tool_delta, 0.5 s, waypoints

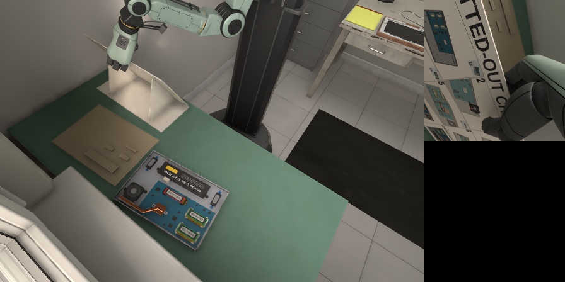R -284 599 778, -26 75 61, -38 50 -78, 23, tips 19 36 148, 26 81 149, 5 76 150, -16 76 145. Base. Camera 836, 6 82 56, 100 -7 0

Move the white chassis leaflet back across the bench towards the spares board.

R491500487500500500499t500500500i501497501m500500500r500502500 B500500500
